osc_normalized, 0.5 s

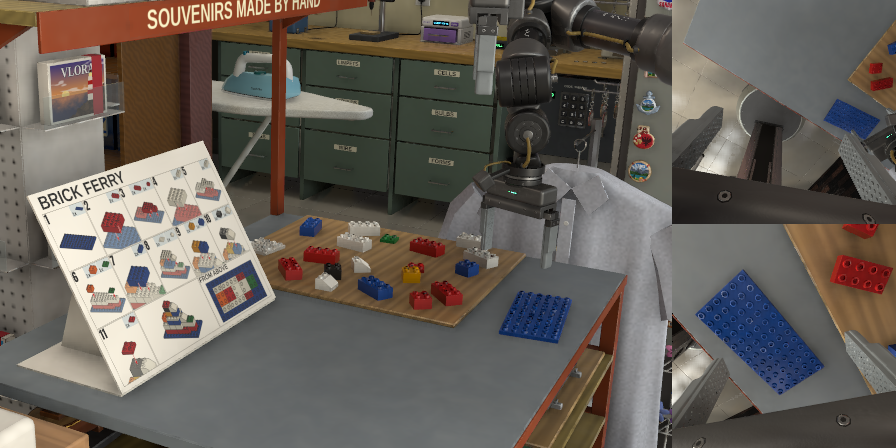R 368 -293 116, 0 0 -100, 78 -63 0, 110. L 457 5 448, 0 0 -100, 0 -100 0, 110. Base. Camera 509 1287 639, 10 -95 -30, -99 -11 3

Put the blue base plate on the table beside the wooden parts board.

[-0.204, 0.005, -0.200, -0.002, 0.000, 0.545, -1.00, 0.000, 0.000, 0.000, 0.000, 0.000, 0.000, -1.00, 0.000, 0.000, 0.000]
